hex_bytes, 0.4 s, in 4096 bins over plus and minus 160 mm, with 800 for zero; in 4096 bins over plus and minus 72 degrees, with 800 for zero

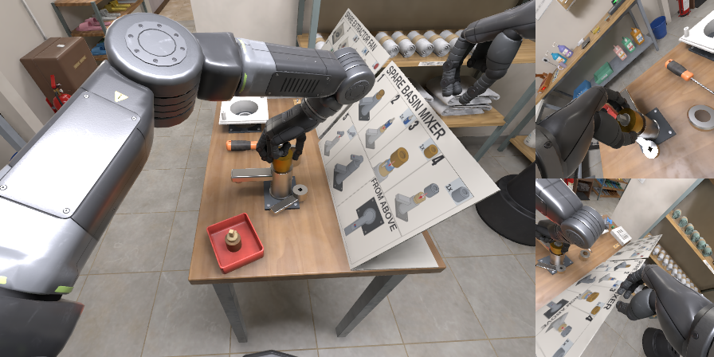R 304 212 376, 0 100 0, -28 0 96, 10, tips 15 34 124, 24 60 125, 6 59 125, -10 41 66, -22 39 59. L 29 403 439, 0 100 0, 100 0 -1, 43, tips 15 -16 125, 24 -75 126, 6 -74 126, -10 -40 66, -21 -39 60. Base. Head 13 46. Camera 544, -1 74 67, 100 1 0

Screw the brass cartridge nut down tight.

800800800800800800E4E8008008008008008008008008008008008008008008008058008078067FED78BCB82F6107457E98DF7B97FD8C07A08018017D98037FF7D9800800800800800
